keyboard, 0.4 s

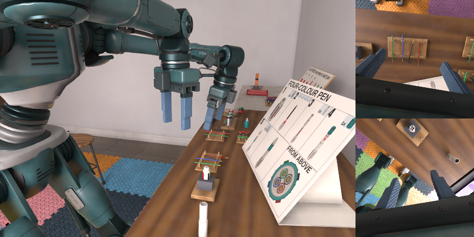R -5 167 554, 1 100 0, 60 0 -80, 60. L 114 235 774, -20 97 11, 44 -1 90, 107. Base. Camera 377, 0 28 96, 100 1 0

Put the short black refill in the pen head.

L> d2 f48 s1 x58
